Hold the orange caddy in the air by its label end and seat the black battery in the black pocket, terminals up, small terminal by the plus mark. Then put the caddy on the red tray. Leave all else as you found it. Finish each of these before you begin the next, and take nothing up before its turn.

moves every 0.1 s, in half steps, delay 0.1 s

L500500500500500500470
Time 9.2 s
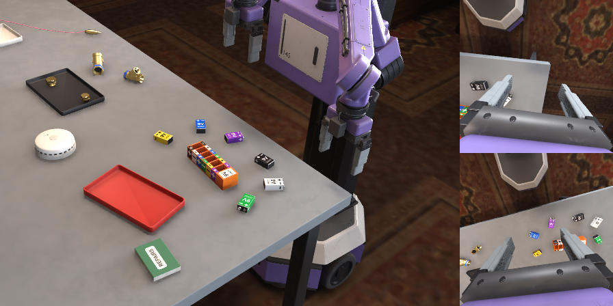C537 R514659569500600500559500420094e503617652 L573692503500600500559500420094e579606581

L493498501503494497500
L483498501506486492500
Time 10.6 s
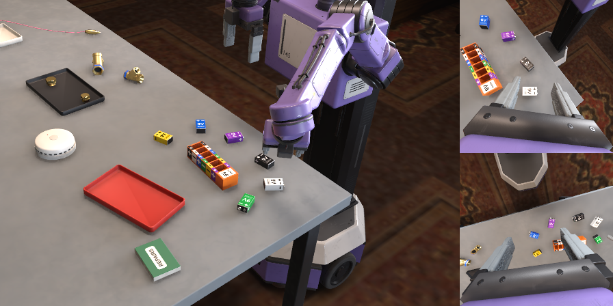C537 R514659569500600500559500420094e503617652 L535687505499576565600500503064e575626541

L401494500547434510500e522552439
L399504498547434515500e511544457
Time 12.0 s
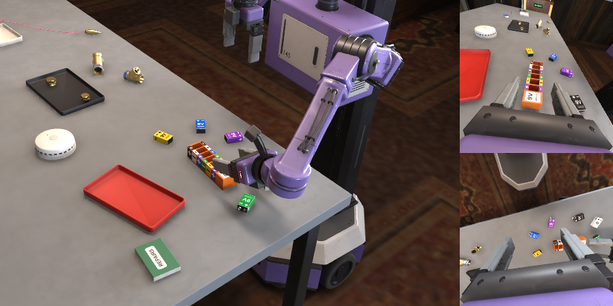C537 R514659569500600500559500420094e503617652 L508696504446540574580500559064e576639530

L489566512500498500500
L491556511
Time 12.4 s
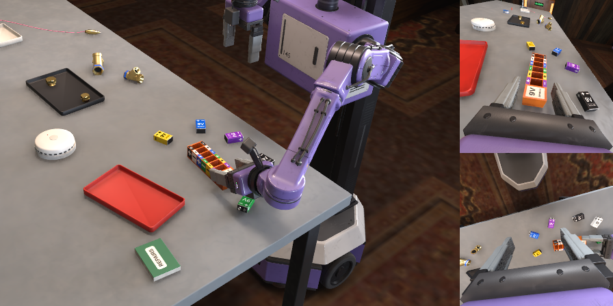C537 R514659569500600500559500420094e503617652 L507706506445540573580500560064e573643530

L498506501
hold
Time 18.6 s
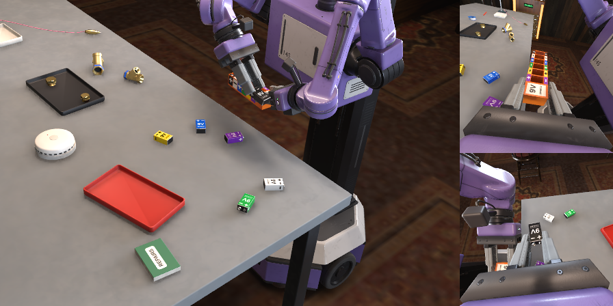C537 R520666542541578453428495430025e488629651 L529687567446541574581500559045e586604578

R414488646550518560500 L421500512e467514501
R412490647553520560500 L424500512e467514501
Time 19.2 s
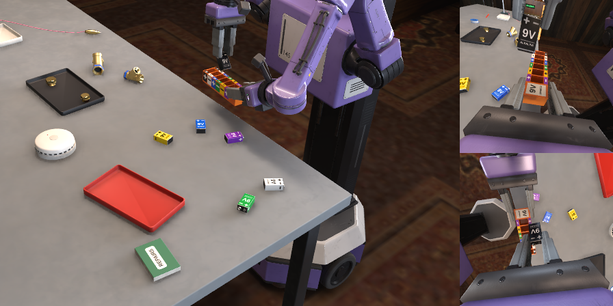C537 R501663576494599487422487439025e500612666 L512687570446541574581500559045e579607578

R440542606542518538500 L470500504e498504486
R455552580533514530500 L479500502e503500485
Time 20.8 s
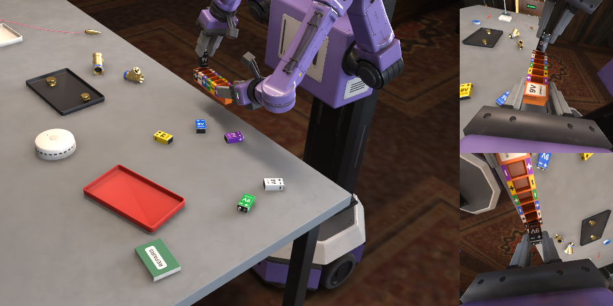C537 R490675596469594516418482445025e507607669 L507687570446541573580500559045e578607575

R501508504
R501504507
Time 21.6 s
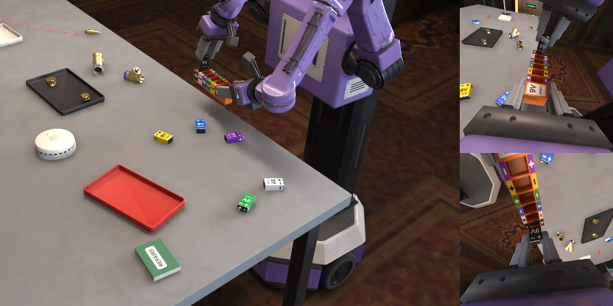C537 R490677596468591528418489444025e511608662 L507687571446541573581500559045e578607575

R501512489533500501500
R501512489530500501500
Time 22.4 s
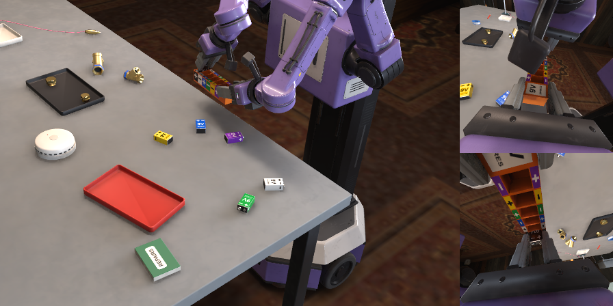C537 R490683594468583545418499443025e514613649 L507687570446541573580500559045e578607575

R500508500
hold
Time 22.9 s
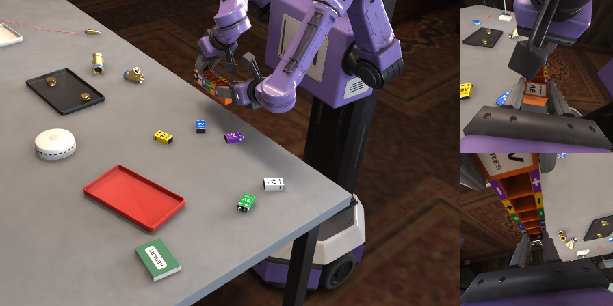C537 R490684594468583545418499443025e514613649 L507687570446541573580500560045e578607575

hold
hold
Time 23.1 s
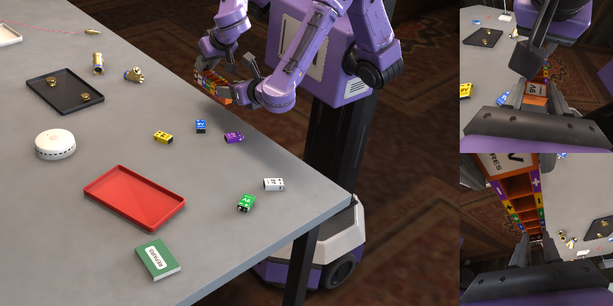C537 R490684594468583545418499443038e514613649 L507687570446541573580500560045e578607575

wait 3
R501496502
R498486507
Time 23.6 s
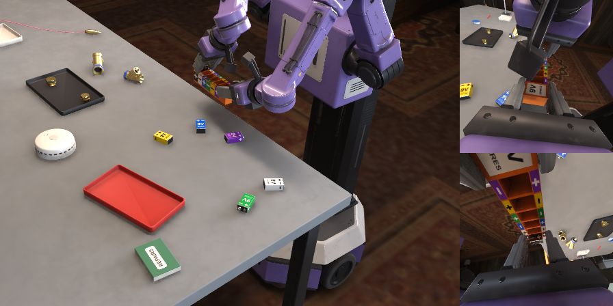C537 R490684594468583545418499443038e514613649 L507687570446541573580500559045e578607575

R492472515499500498500
R486460533495500497500
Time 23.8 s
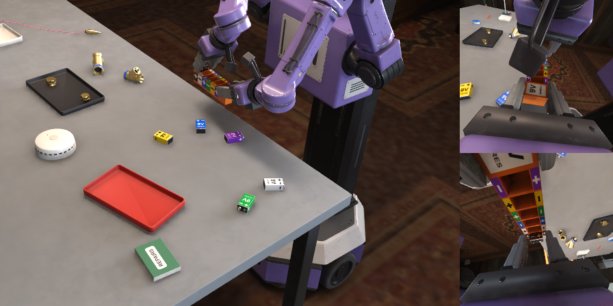C537 R490683594468583545418499443038e514613649 L507687570446541573580500559045e578607575

R485454547491500495500 L499500498
R487458556488500492500 L494500487500498500500
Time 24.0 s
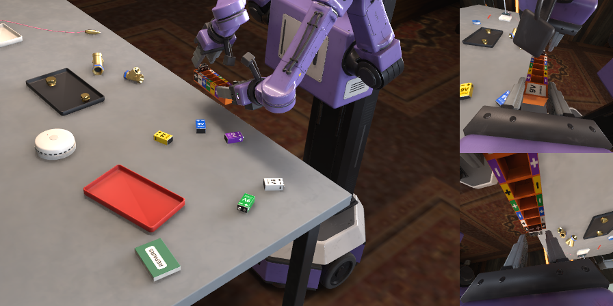C537 R488679598469585542418499443038e513610655 L507687570446541573580500559045e578607575

R491466555488500492500 L487500469500494500500
R494478542491500492500 L475502442501488502500
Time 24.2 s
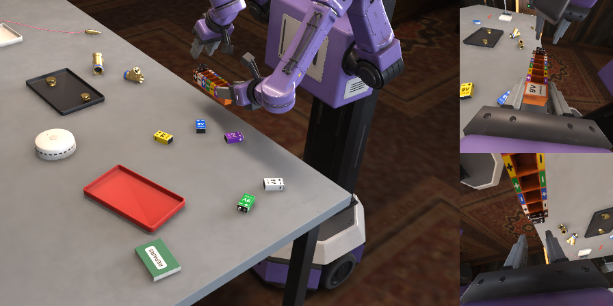C537 R487675603471587539418498443038e511607662 L506687569445541573580500560045e578608574

R496486529493500495500 L466504419501482502500e483518462
R497492515496500495500 L455504394501476502500e479526453
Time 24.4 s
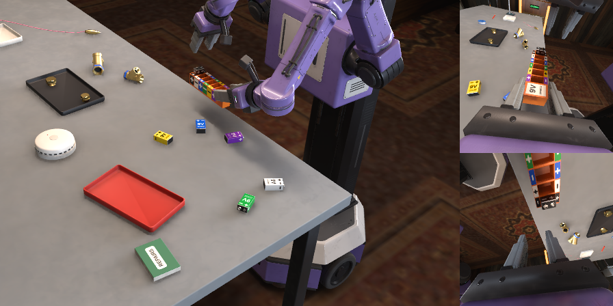C537 R487674605472589537418498442038e511607665 L504687565443541571578500562045e578608572

L448506376501472502500e473532447
R500498503 L442506366501470502500e474536438
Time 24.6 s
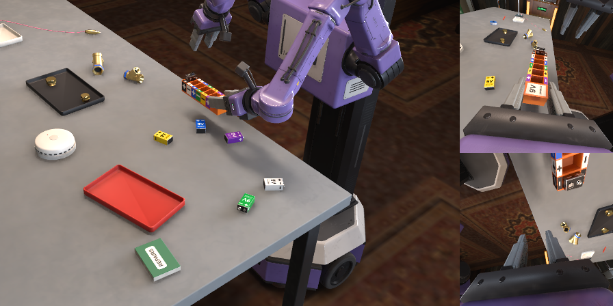C537 R486673607473589536418499442038e510606668 L499688553437540566572500569045e575612566

L441506359501468502500e476540437
L440506357500468500500e477544438
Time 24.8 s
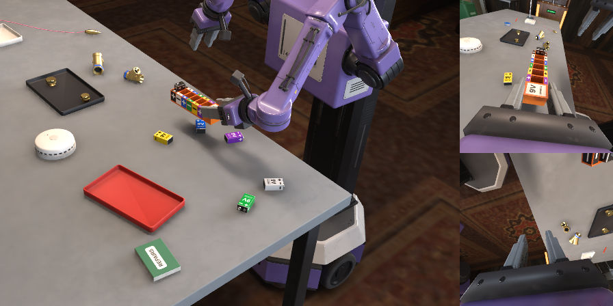C537 R486673607473590536418499442038e510606669 L494688541431540561566500575045e572615561

L440506357500468500500e478550440
L440504357500468503500e477554441
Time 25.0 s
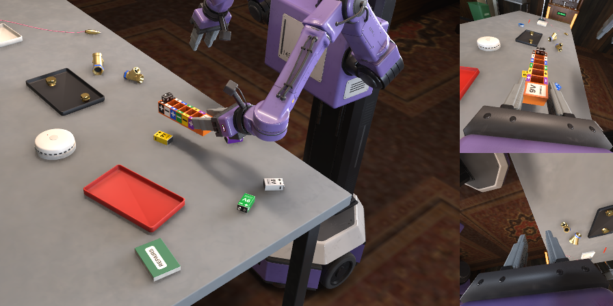C537 R486673607473589536418499442038e510606669 L489689529426540554559500581045e570619555

L441504356500466503500e477560441
L441506356500466503500e478566443
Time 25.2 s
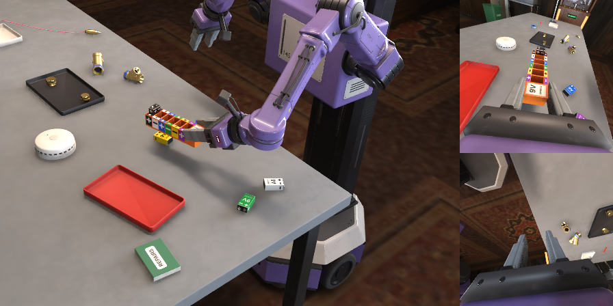C537 R486673607473589536418499442038e510606668 L485689520423540549554500584045e569622553

L443510357500468503500e478576443
L446516365500470503500
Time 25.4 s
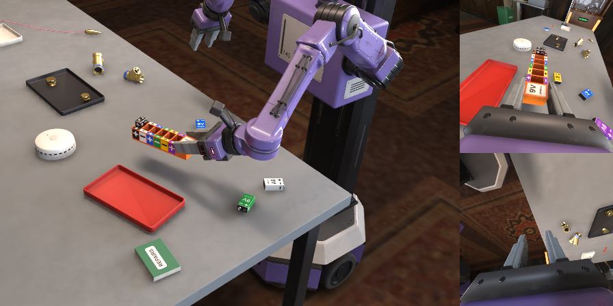C537 R486673607473589536418499442038e510606668 L479690505418540540544500590045e566630545

L450524375500472503500
L458530394500474503500
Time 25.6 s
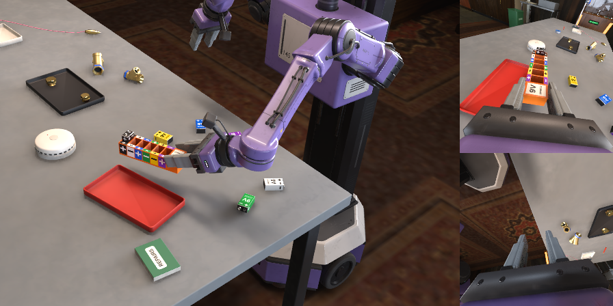C537 R486673607473589536418499442038e510606668 L474692495415540534537500593045e564638540

L466532416500478503500
L477528441
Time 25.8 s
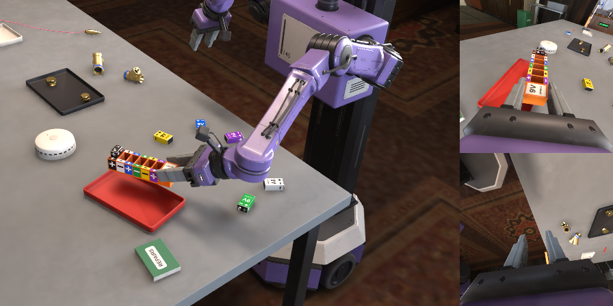C537 R486673607473589536418499442038e510606668 L472694488413540529532500595045e564642538

L483520462498490501500
L490512479
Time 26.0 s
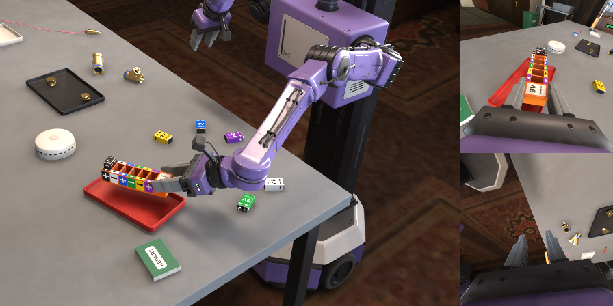C537 R486673607473589536418499442038e510606668 L469697483412539525528500596045e563650535

hold
hold
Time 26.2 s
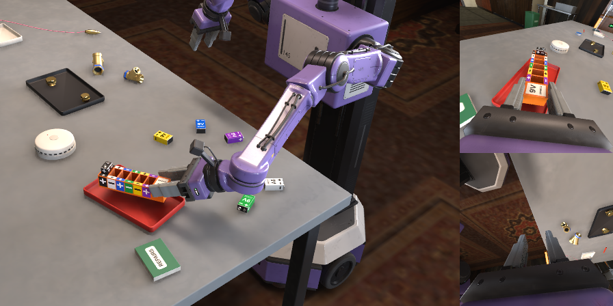C537 R486673607474589536418499442038e510606668 L469698482411540524527501596045e563651535

hold
L500516500
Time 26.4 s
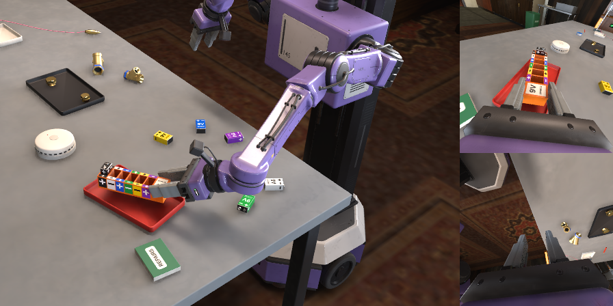C537 R486673607474589536418499442038e510606668 L469698482411539524526501596045e563651534

L500534500
L502542499
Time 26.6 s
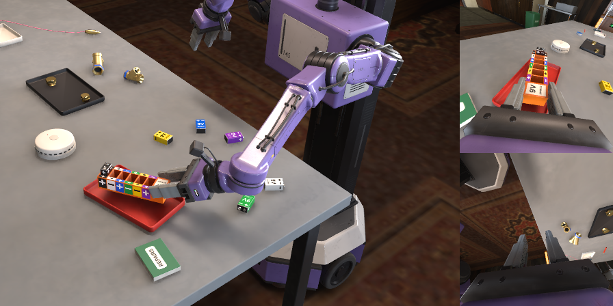C537 R486673607474589536418499442038e510606668 L469700482411539524526501596045e563652534

L502536499
L500520500
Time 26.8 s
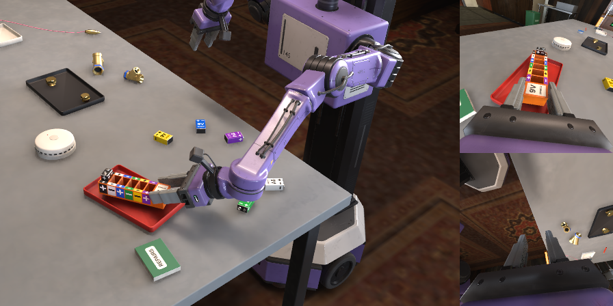C537 R486673607474589536418499442038e510606668 L469704481411539524526501596045e563654533

hold
hold
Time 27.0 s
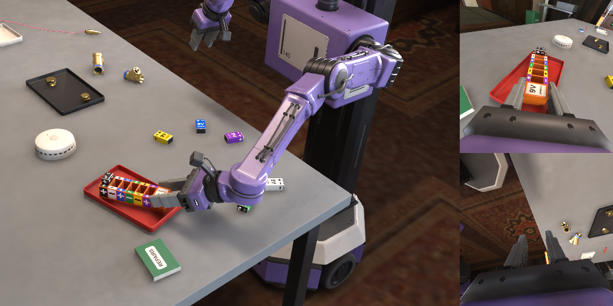C537 R486673607474589536418499442038e510606668 L469705481411539524526501596045e563655533

hold
L500500500
L500500500500500500510
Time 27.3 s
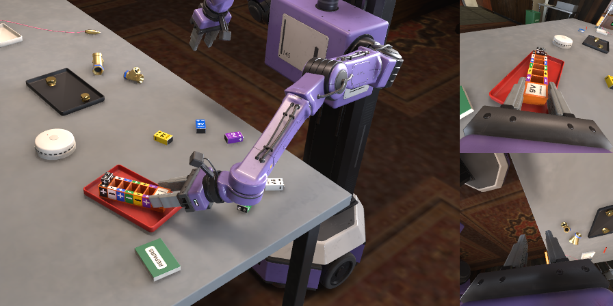C537 R486673607474589536418499442038e510606668 L469705481411539524526501596045e563655533

hold
hold
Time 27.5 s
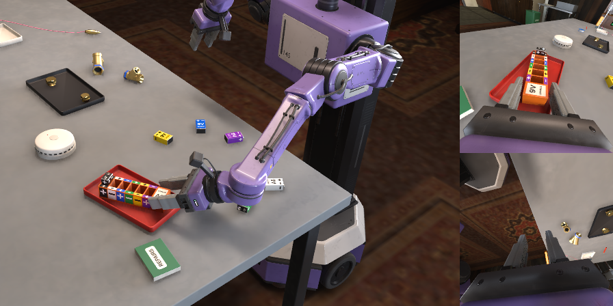C537 R486673607474589536418499442038e510606668 L469705481411539524526501596055e563655533

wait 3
L501496502
L504484499
L509466498e502476509
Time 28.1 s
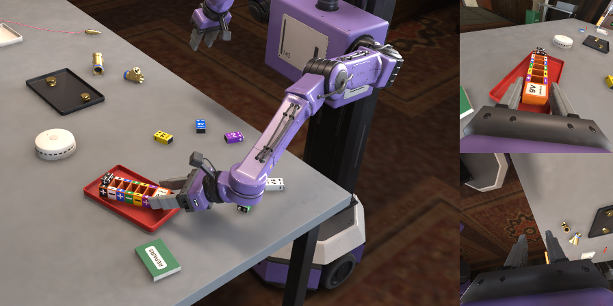C537 R486673607474589536418499442038e510606668 L469705481411539524526501596055e563655533

L520442496e506458510
L529422494
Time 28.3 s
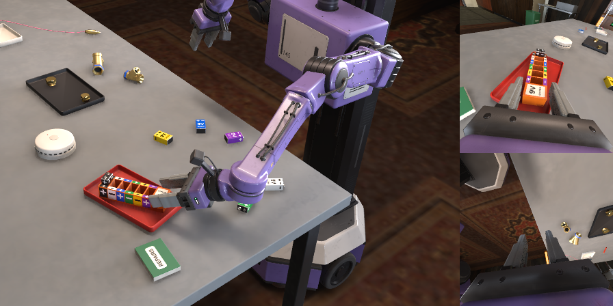C537 R486673607474589536418499442038e510606668 L470702481411539524526501596055e563652534

L539410491
L543414490
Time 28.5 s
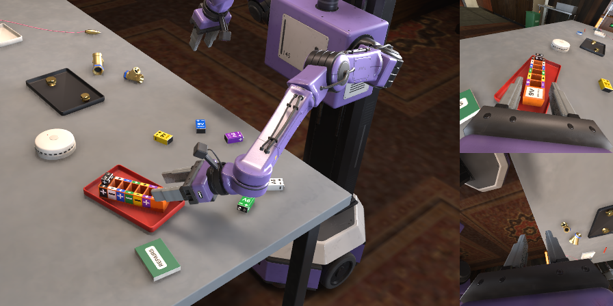C537 R486673607474589536418499442038e510606668 L472695480411539524526501596055e565646535

L539432491
L528452492
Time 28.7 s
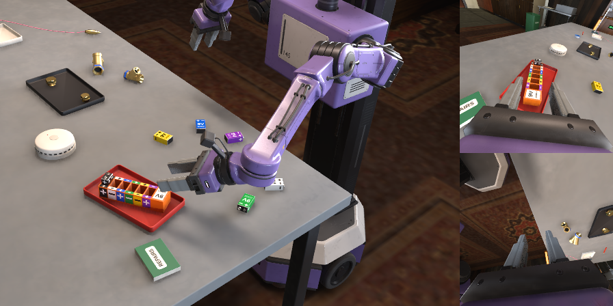C537 R486673607474589536418499442038e510606668 L476688479411539524526501597055e567641535

L516474494
hold
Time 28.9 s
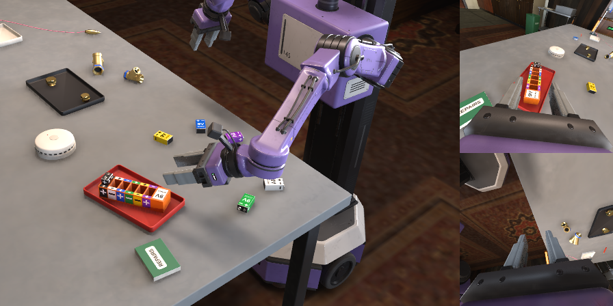C537 R487673607474589536418499442038e510606668 L478684479411539524526501597055e569640535

L503496500
hold
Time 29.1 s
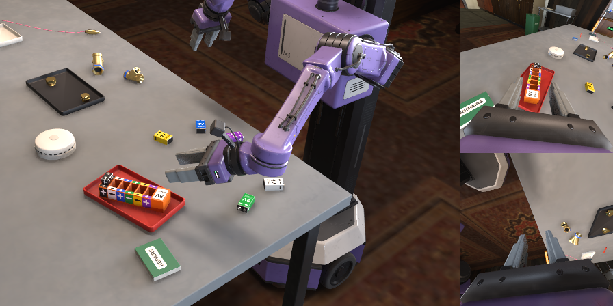C537 R486673607474589536418499442038e510606668 L479683479411539524526501597055e569640535

hold
hold
